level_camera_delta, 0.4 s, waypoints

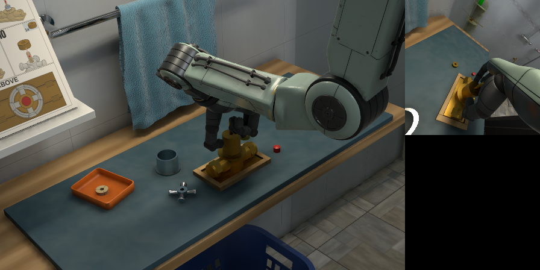R 25 729 1129, 0 100 -1, 82 0 58, 29, tips 22 23 129, 23 88 130, 8 53 78, -13 51 69. Camera 814, -3 53 85, 100 6 0

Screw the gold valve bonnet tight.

R501499501500430501501t500499500i499503500m500499511r500498510
